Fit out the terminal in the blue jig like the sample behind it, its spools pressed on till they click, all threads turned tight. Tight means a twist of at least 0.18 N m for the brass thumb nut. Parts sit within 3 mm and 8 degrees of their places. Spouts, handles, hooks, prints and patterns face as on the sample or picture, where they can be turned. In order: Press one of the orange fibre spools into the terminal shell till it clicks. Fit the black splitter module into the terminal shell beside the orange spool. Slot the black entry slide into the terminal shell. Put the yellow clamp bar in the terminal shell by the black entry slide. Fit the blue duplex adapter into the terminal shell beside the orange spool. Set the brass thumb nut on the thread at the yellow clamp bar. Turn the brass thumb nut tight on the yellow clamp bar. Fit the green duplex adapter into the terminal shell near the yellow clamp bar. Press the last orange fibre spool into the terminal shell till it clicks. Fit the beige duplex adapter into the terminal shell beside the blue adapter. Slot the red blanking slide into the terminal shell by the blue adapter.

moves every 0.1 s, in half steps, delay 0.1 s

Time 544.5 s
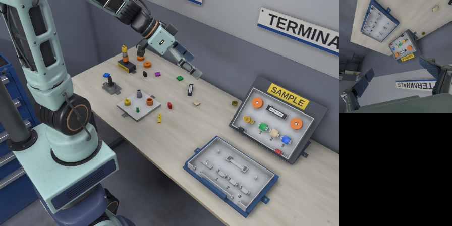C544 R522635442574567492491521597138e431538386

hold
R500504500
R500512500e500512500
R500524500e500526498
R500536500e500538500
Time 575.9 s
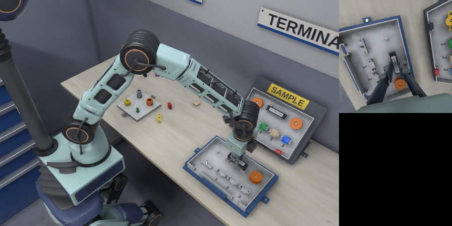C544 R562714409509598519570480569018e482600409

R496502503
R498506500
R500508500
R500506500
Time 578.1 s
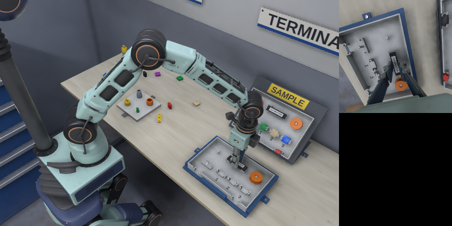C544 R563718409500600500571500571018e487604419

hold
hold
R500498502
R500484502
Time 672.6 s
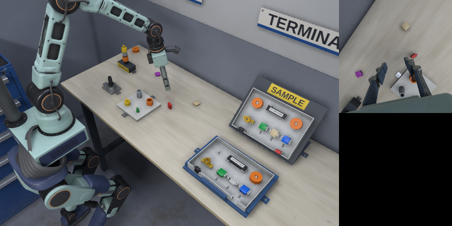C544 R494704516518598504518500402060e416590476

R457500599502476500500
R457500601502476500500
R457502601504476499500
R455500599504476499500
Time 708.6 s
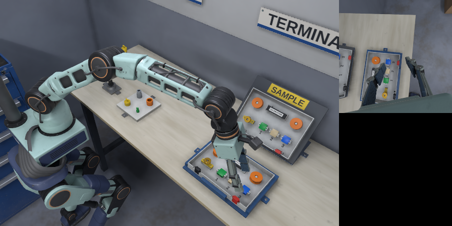C544 R555687372533593485458500409069e455620426

hold
hold
hold
hold
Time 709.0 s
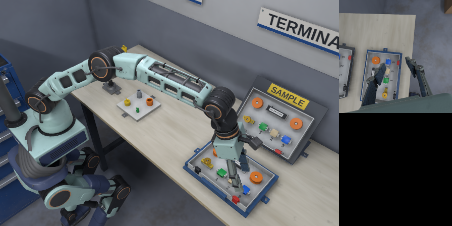C544 R555687372533593485458500409069e455620426

done
